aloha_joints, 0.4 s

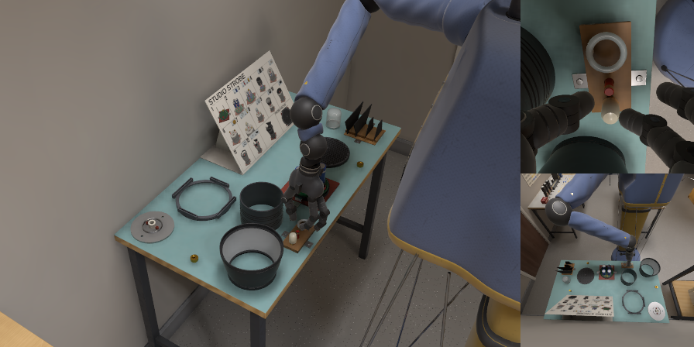R joints 78 36 -124 121 -49 -28 -7, 497 -117 845, 3 15 -99, -99 14 -1, 41, tips 0 -24 176, 15 57 178, -15 23 178. Torso joints 916. Base. Camera -36 996 2070, 40 -65 -65, -85 -52 0
[1.368, 0.637, -2.156, 2.112, -0.849, -0.493, -0.127, 0.27, 0.000, -0.024, 0.176, 0.015, 0.057, 0.178, -0.015, 0.023, 0.178, 0.916, 0.000, 0.000, 0.000]

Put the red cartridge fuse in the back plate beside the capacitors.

[1.311, 0.624, -2.171, 2.050, -0.792, -0.512, -0.188, 0.27, 0.000, -0.024, 0.177, 0.015, 0.056, 0.178, -0.015, 0.023, 0.178, 0.916, 0.000, 0.000, 0.000]
